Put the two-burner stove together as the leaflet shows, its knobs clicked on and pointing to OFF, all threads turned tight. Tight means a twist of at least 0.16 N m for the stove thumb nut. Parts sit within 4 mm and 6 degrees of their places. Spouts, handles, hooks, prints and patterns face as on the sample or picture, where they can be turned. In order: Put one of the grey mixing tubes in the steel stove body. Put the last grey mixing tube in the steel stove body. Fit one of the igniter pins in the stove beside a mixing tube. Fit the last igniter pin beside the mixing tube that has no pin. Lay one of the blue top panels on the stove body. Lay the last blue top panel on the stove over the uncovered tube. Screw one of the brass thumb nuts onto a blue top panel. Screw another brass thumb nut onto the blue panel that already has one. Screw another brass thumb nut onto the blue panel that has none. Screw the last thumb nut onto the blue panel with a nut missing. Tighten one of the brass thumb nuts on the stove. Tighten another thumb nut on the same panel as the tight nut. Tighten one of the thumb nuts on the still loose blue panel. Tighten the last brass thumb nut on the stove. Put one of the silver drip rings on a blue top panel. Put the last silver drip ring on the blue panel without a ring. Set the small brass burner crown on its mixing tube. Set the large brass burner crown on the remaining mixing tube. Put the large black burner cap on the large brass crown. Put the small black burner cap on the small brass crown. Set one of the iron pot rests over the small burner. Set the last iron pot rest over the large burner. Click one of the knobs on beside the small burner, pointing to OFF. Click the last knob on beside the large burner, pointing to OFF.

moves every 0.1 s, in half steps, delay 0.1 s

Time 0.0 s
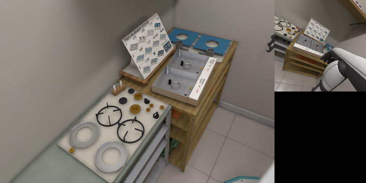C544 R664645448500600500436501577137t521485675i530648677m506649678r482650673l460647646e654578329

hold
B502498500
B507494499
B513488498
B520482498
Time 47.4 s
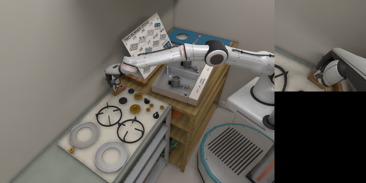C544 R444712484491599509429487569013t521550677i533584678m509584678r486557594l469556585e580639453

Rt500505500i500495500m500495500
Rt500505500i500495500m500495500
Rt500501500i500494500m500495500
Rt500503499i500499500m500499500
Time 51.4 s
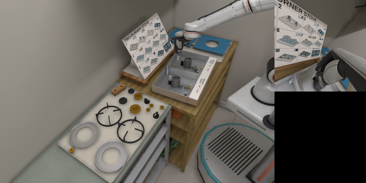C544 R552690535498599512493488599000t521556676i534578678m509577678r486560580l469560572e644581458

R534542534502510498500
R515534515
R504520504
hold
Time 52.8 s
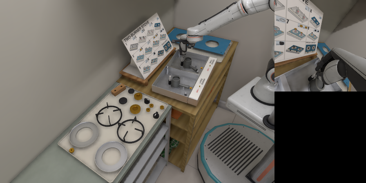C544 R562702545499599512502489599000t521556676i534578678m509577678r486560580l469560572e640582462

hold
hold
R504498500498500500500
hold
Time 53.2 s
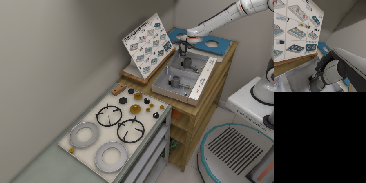C544 R562704545499599512502488599000t521556676i534578678m509577678r486560580l469560572e639583462

R502498500
hold
R502508500
R502516500
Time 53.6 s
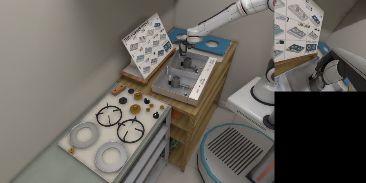C544 R562704545499599511502489599000t521556676i534578678m509577678r486560580l469560572e640583463

R502522500
R502522500
R502522500
R502518500
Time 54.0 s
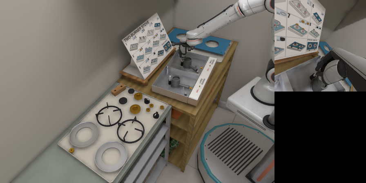C544 R562708545499599511502489599000t521556676i534578678m509577678r486560580l469560572e637584464

R504510498
hold
hold
R502500500
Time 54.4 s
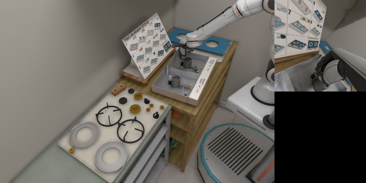C544 R562711545499599511502489599000t521556676i534578678m509577678r486560580l469560572e636584465

Rt501507498i499496498m499496498r500501500
Rt500502499i500499499m500499499
Rt500499500i500501500m500501500r500499500
Rt500499500i500501500m500502500r500499500
Rt500498500i500502500m500502500
Rt500497500i500503500m500503500
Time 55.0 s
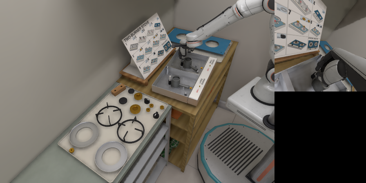C544 R562711545499599511502489599003t521555677i534579678m509579677r486560580l469560572e636584465

Rt500493500i500506500m500506500r500500502l500499502
Rt500486500i500512500m500513500r500499502l500500504
Rt499480499i500515500m500515500r500498508l500498505
R502498500t499475499i500516500m500516501r500498506l501497508
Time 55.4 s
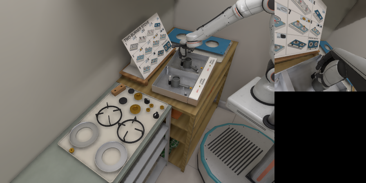C544 R562711545499599511502489599017t522548676i534586678m509586677r486559581l468559574e636584465

Rt500479500i500516501m500516501
Ri500514500m500514500r500500503l501498504
Rt500496501r500500503l501500502
Rt500500501r500500503l501500502
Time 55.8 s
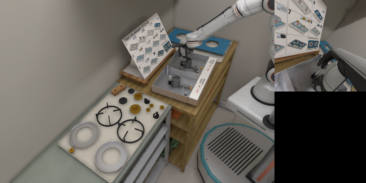C544 R562711545499599511502489599064t521522676i534607678m509607678r486557588l469556582e636584465

Rr499500503
Rt500501500r499500503
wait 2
R502496500r500500501
R502480500
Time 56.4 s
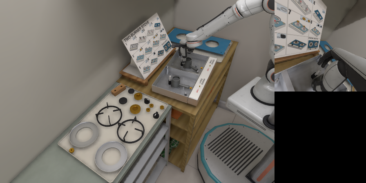C544 R562711545499599511502489599068t521522677i534611678m509611678r486557593l470556584e636584465

R504464500500502500500
R508454497498516500500
R512456493496532500500
R515470489494546500500
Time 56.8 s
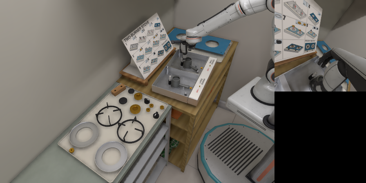C544 R563703545500599510511490599068t521522677i534611678m509611678r486557594l470556584e638583463

R519488489492554501500
R519498489492558501500
R519502489492558501500
R519506489494554500500
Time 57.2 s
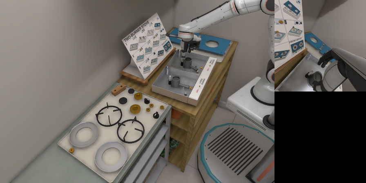C544 R566701543501600506545495589068t521522677i534611678m509611678r486557594l470556584e634585465

R519510491494548502500
R514516493494534502500
R510518495496522500500
R506512498498510500500
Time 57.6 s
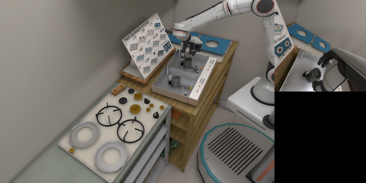C544 R569704540500600501574499567068t521522677i534611678m509611678r486557594l470556584e628589469

R504504500500504500500
R504498500
hold
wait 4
R506510502
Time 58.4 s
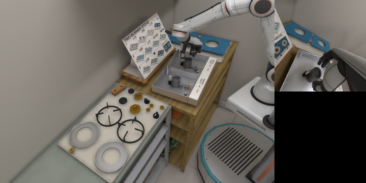C544 R570705540500600501576499565068t521522677i534611678m509611678r486557594l470556584e626589470

R510520505
R508524503
R504522502
R502522500500498500500
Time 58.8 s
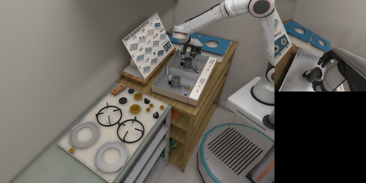C544 R571708541500600501576499565068t521522677i534611678m509611678r486557594l470556584e625590470

R504520500
R504510498
hold
R502498500
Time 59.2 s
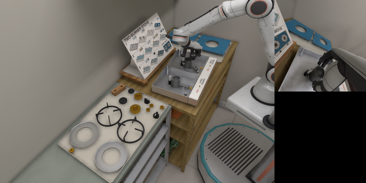C544 R571713541501600501575499566068t521522677i534611678m509611678r486557594l470556584e624591471

hold
Rt500503500i500497500m500498500
Rt500505500i500495500m500495500
Rt500505500
Rt500504500i500496500m500496500
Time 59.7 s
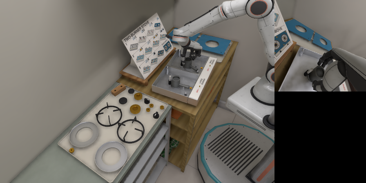C544 R571713541501600501575499566063t521525677i534608678m509609678r486557594l470556584e624591471

Rt500504500i500495500m500496500
Rt500504500m500496500
Rt500504500i500496500m500496500
Rt500504500i500496500m500496500
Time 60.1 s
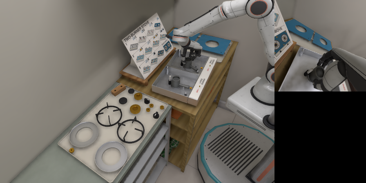C544 R571713541501600501575499566052t522530677i534602678m509603678r486557594l470556584e624591471

Rt500499500i500496500m500496500
Rt500503499i499499500m500499500
R502500498t500511498i499497499m500497499r500500497l500500498
Rt501519496i499494499m500494498r500500496l501500496
Rt501519496i499492498m500492497r500500496
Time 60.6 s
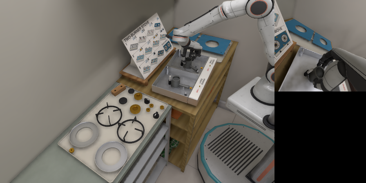C544 R571713541500600501575499566048t522531676i534600678m509601678r486557593l470556584e624591471

Rt501519496i499491498m499491497r500500496l501501496
Rr500501496l501501496
Rr500501496
Rr500501496l500501497
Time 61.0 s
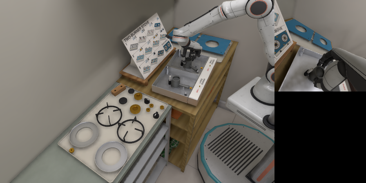C544 R571713541501600501575499566046t522533676i534600678m509600677r486557587l470557578e624591471

hold
Rr500501496l500501497
hold
R502486500t500518496r500501497l500501497
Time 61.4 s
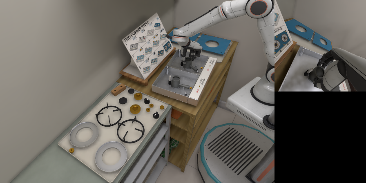C544 R571713541501600501575499566046t522533676i534600678m508600677r486558583l470558575e624591471

R504476500
R502474500500494500500r499502499
R502480500500488500500
R502486500500480500500
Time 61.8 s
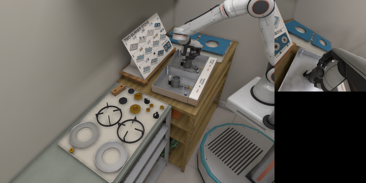C544 R571710541501600501574499567046t521533676i534600678m508600677r486559580l469559572e625590470

R502490500500474502500r500502499
R502494498500468502500
R502496500500466500500
R502496500500470500500
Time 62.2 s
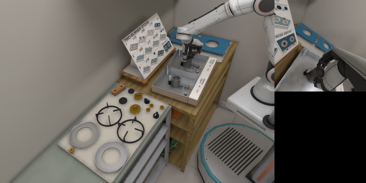C544 R571708541500600500560500580046t521533676i534600678m508600677r486561580l469559572e630587468

R502496500502476502500
R502496498502482502500
R502496498500488500500
R502496500500494500500
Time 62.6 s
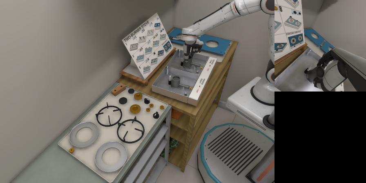C544 R570708541500600501543499590046t521533676i534600678m508600677r486561579l469559572e635585465

hold
hold
hold
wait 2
R504506500
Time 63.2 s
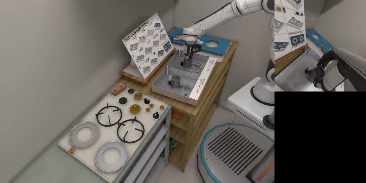C544 R570708541500600501541499591046t521533676i534600678m508600677r486561579l469559572e635585465

R504512502
R502514502498502500500
R502512500
R502512498500500500500
